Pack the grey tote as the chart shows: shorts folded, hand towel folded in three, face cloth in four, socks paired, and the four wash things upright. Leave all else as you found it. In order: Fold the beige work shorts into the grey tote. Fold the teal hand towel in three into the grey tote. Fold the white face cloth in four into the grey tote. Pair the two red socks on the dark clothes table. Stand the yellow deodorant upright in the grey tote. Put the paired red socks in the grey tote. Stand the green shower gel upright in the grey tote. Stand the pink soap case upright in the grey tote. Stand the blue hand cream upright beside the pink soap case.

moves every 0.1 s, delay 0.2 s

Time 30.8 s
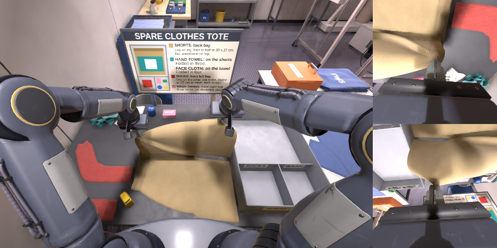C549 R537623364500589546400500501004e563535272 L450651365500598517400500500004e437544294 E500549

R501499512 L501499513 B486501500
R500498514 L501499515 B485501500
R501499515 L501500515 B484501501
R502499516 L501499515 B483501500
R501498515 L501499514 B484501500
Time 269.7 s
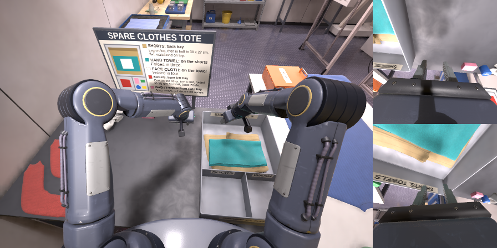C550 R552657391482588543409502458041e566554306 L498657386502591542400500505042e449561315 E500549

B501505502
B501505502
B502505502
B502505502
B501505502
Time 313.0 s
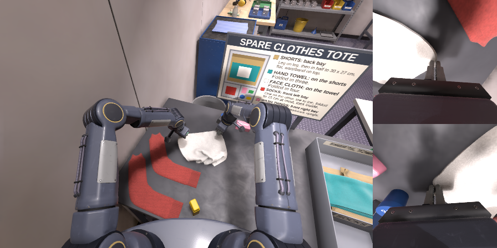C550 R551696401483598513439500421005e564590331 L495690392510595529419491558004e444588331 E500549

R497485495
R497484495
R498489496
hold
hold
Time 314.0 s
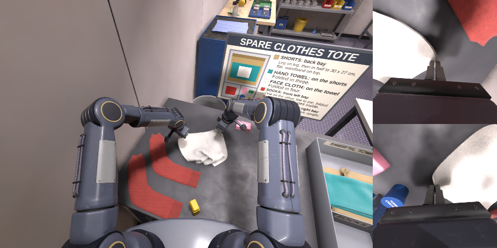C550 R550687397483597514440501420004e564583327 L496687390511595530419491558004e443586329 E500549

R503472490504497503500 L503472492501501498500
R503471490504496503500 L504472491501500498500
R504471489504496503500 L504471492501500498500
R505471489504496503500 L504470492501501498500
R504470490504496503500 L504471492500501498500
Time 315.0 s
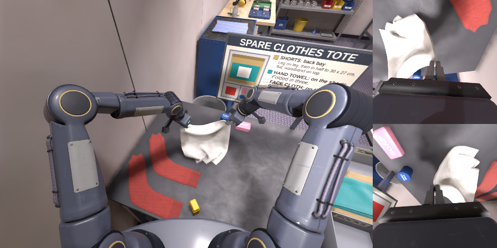C550 R555656387469592525452507413004e579559308 L500656383520592533420496560004e435567318 E500549

R506469490504494505500e509490482 L506469493502502496500
R507469490503494505500 L506468493502502496500
R507468490503495505500 L507468494502502497500
R507467490504495505500 L508468494502502497500
R508467490504494505500 L508468493502502496500
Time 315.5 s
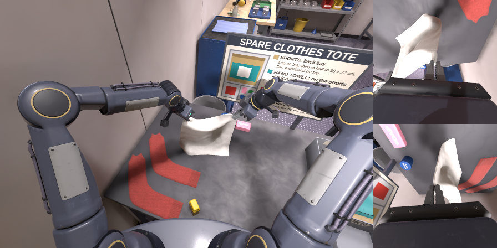C550 R558639382458587527460509409004e585553297 L503639380527589536422498562003e431560311 E500549

R507469491504494504500 L507469494502501496500
R504481494 L504481496502501498500
L502493498
hold
hold
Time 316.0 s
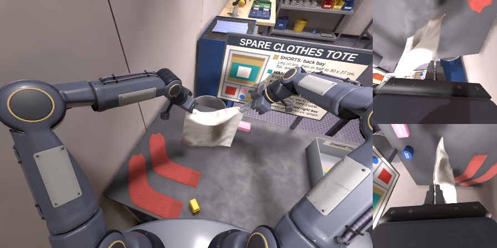C549 R562626378451582528466512407004e588549288 L507626378532587539423500564003e430555306 E500549

L499499499
hold
R499498498
L498499499
hold
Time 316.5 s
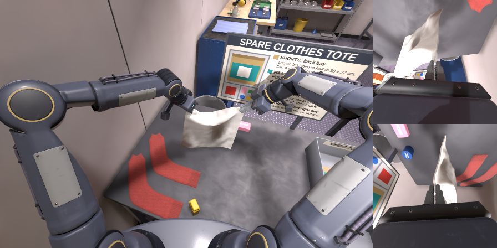C550 R562626378451582528466512407004e588549288 L507626378532587539423500564003e430555306 E500549

hold
hold
hold
B496495494
B488486480
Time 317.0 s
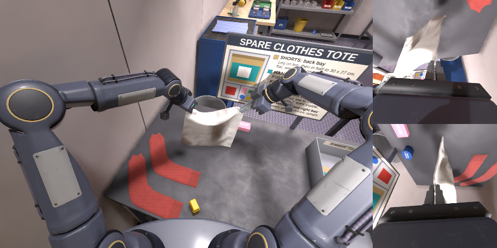C550 R561626378451582528466512407004e588549288 L507626378532587539423500564003e430555306 E500549

L502498497500500500500 B479475464
R504498496501500501500 B470466450
B464459440
B462457437
B462458437
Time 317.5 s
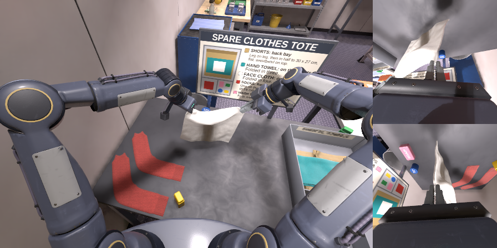C550 R562626377450582529466512407004e585549290 L507626377532587538423500564003e426555305 E500549

R498500500 B466462443
B473469453
B481478467
B491489484
L497500500
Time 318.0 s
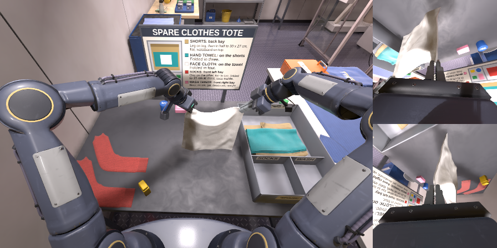C549 R561626378450582529466512407004e585549291 L506625378532587539423500564003e426555307 E500549

hold
hold
hold
hold
hold
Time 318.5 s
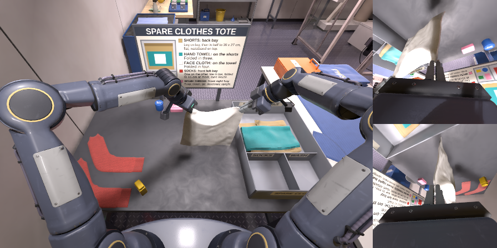C550 R561626378450582529467512407004e589549288 L507626378532587538423500564003e430555306 E500549

hold
hold
hold
hold
hold
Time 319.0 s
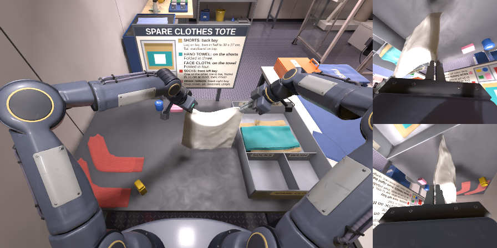C550 R561626378450582529466512407004e589549288 L507626378532587539423500564003e430555306 E500549

hold
hold
hold
hold
hold
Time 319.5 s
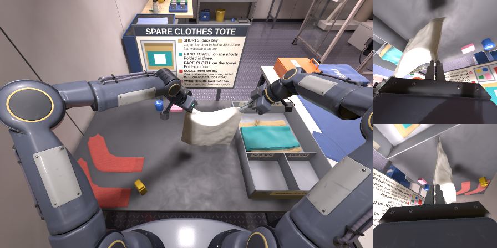C550 R561626378450582529466512407004e589549288 L507626378532587539423500564003e430555306 E500549

hold
hold
hold
hold
hold
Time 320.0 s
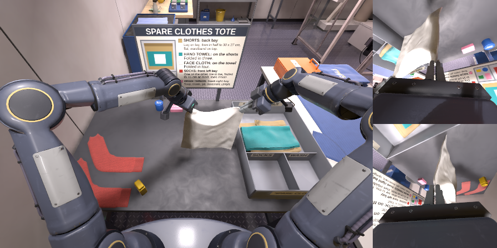C550 R561626378450582529466512407004e589549288 L507626378532587539423500564003e430555306 E500549

hold
hold
hold
hold
hold
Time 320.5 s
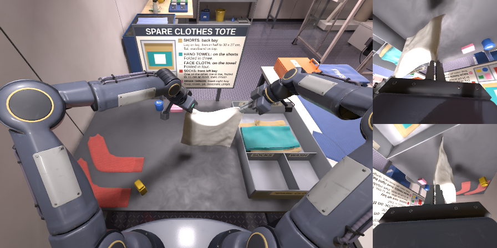C550 R561626378450582529466512407004e589549288 L507626378532587539423500564003e430555306 E500549

hold
hold
hold
hold
hold
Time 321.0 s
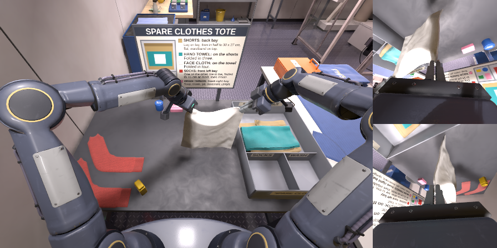C550 R561626378450582529466512407004e589549288 L507626378532587539423500564003e430555306 E500549

hold
hold
hold
hold
hold
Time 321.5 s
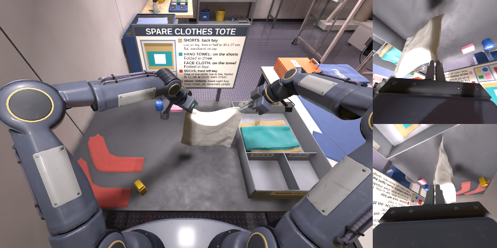C550 R561626378450582529466512407004e589549288 L507626378532587539423500564003e430555306 E500549

hold
hold
hold
hold
hold
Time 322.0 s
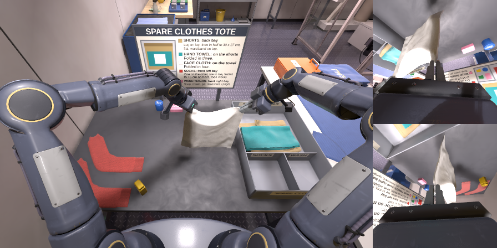C550 R561626378450582529466512407004e589549288 L507626378532587539423500564003e430555306 E500549

R492499496500498502500 L492499496501505498500
R485499493499496503500 L484499493503510495500
R481499491499495504500 L479499492503512493500
R481499491499495504500 L479500491502512494500
R482500492499495504500 L480500492502512494500
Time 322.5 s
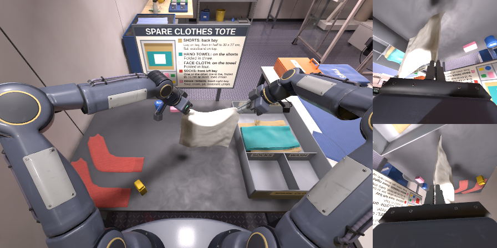C550 R557626377447581526470511405004e589549288 L502626376539584538429501570003e424556304 E500549

R482500492499495504500 L482500492503512494500
R482500492499495504500 L482500492503511494500
R482500492499495505500 L480500492503512494500
R483500492499496505500 L481500492502512494500
R483500492499496504500 L481500493502512494500
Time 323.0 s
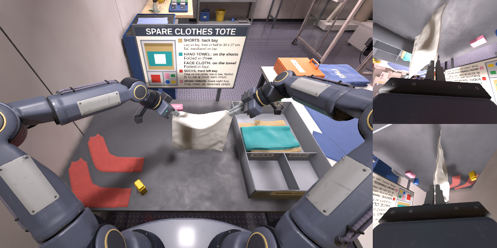C550 R548626373439577519478507403004e589550289 L492626372555577531446504584003e408562299 E500549

R483499492499495504500 L481500492503511494500
R482499492499495504500 L481500492503511494500
R482500491499495504500 L481500492503512494500
R482500492499495504500 L481500492503512494500e478533497
R483499492499495504500 L481500492503512494500
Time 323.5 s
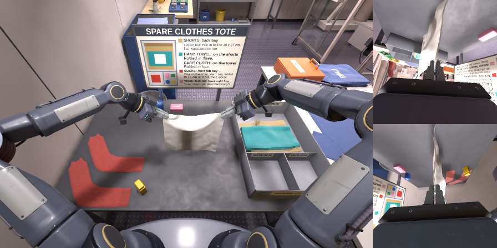C550 R539626369431572512486503401004e589551291 L482626369569569522466505594003e393575296 E500549

R483499492499495504500 L481500492503512494500
R483500492499495505500 L482500492502512494500
R482500492499495505500 L482500492502512494500
R483500492499495504500 L482500492503512494500
R485499492500496503500 L483500492503511495500
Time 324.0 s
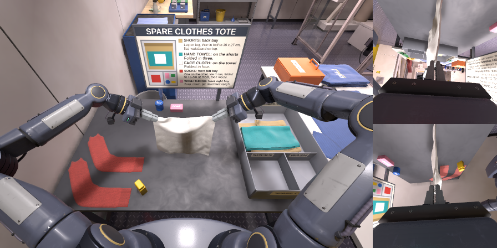C549 R529626365425566504495501400004e590553294 L471626365580560508488503599003e384590294 E500549

R490499494500497502500 L490500495501507497500
L497499498500502499500
R501499499500500501500
hold
hold
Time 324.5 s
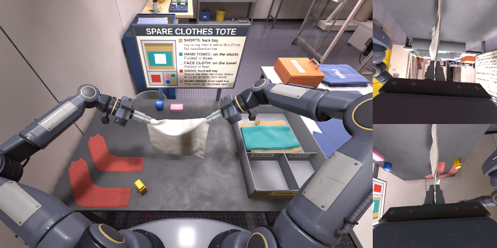C550 R524626363423563500500500400004e589554296 L465626363584554500500500600003e381598293 E500549

hold
hold
R501500499 L502500499
R502500499 L503500499
hold
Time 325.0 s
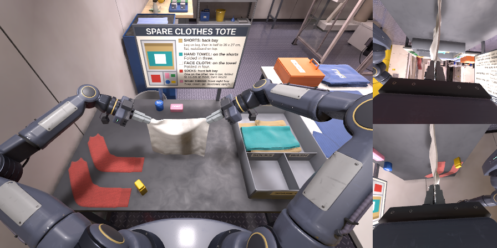C550 R524626363422563500500500400004e590554295 L466626363584554500500500600003e381598293 E500549

hold
hold
hold
hold
hold
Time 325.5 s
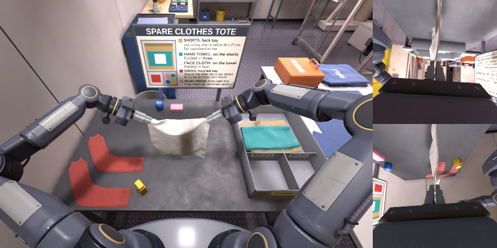C550 R524626363422563500500500400004e590554296 L466627363584554500500500600003e381598293 E500549

hold
hold
hold
hold
hold
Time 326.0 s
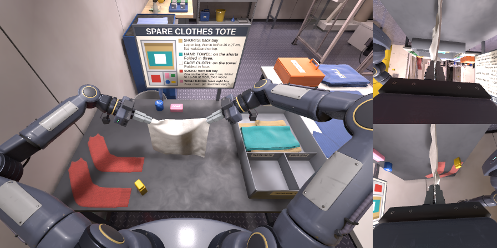C550 R524626363422563500500500400004e590554296 L466627363584554500500500600003e381598293 E500549

R501500505500500499500 L500500505500500502500
R502501511500500498500 L499501510500500505500
R502503513500500497500 L499502513500501507500
R501503512 L499503513501500507500
R501503512500500498500 L500503512501500506500
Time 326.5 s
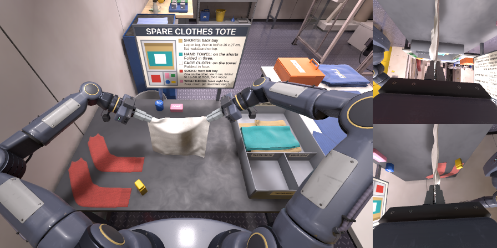C550 R525627366424564500500500400004e589555297 L466627366581558500500500600003e382597295 E500549

R501504512500500497500 L500504511500500506500
R501506511499500497500 L500506511499500505500
R501507511499500498500 L499507511498500504500
R501509511498500497500 L499509511498500504500
R501510510498500497500 L500510510498500504500
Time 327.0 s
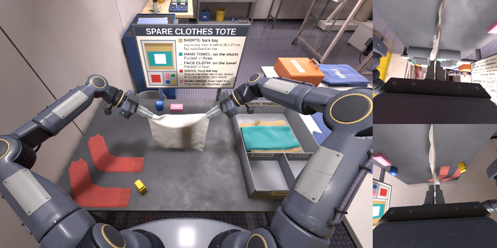C550 R525630373427568499500499400004e587558303 L465630373575566499500501600003e388594302 E500549

R501511510498500497500 L500511510498500504500
R501512510498500497500 L500512510498500504500
R500512511498500497500 L500512511498500504500
R501513511498500497500 L500513511498500503500
R501514511 L501513511498501502500
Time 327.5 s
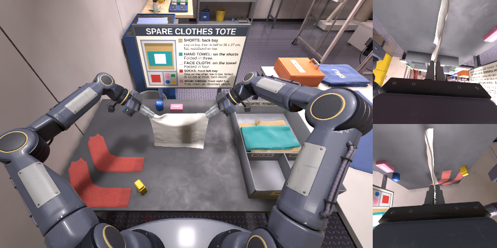C550 R525636379431572496500495400004e583564310 L465636379570571497500505600003e393595308 E500549

R500514511499500500500 L500514512
R500514512499500500500 L500514512499500501500
R500515512499500500500 L500515512
R500515512499500500500 L501515512499500500500
R501516512499500500500 L500515512
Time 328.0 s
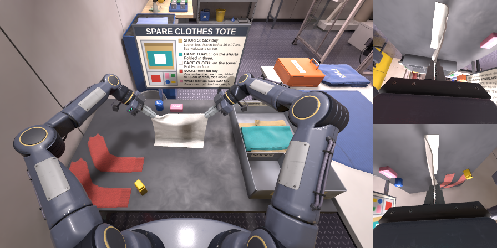C550 R525644386432573494500492400004e580571317 L465644386568573494500508600003e399599315 E500549

R500515512499500500500 L500515512499500500500
R500515512 L500515512
R500515512 L501515512
R501514512 L500514511
R500513512501500500500 L501514511501500500500
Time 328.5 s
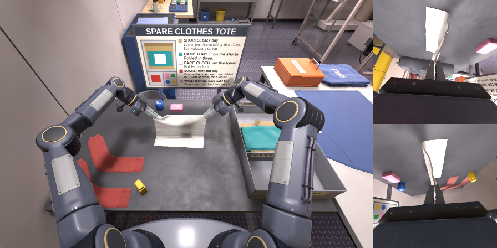C550 R525653393432573492500490401004e577582324 L465653394568573493500510600003e406606321 E500549

R500514512502500500500 L500514512
R500514511 L500513512502500500500
R501514511501501500500 L500513511
R500513511502501500500 L501513511501500501500
R500512510 L501512510501500501500
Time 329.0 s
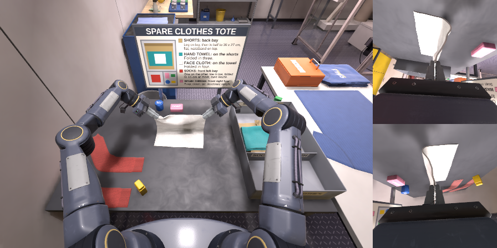C550 R525661401432573493500491400004e574592329 L465661401569573494500508600003e413612326 E500549

R500507506 L501507505
L500502501
hold
hold
hold
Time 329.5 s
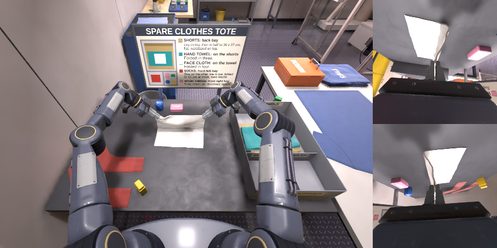C550 R525665404432573495500493400004e571600332 L465665405568573495500507600003e420615329 E500549

hold
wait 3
R500500496505499500500 L500500495505501500500
R499502493509498500500 L499501493509503500500e475501488
R499502490511498499500 L498501491511503500500
R499503490511498499500 L499502491511503500500
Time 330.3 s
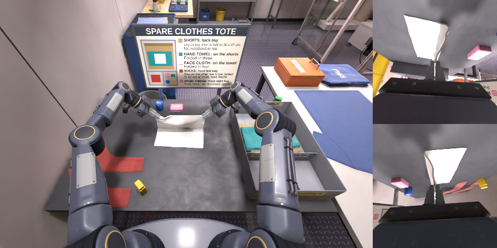C550 R525665404432573497500496400004e572598331 L465665404568573496501505600003e417615328 E500549

R500503489511497499500 L499504491511503500500
R500504489511497499500 L499504491511504500500
R499505490511498500500 L499505491511504501500
R499505490511498500500 L499505491511503501500
R500505490511498499500 L499506491511503500500
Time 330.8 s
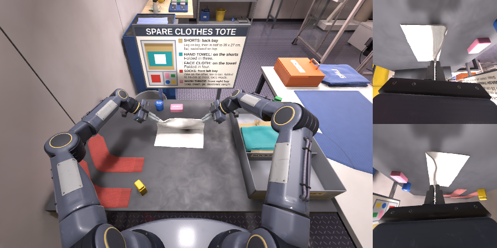C550 R525668399433574508505516401004e580588326 L464668400568573507507485599003e404615320 E500549

R499506489511498499500e508494494 L499506491511503500500
R499507489510497498500e507496495 L499507491511504502500
R500508489510496496500 L499507490511506503500
R500509488510495495500 L499509489511506504500
R498510487510495495500 L499510488511506504500
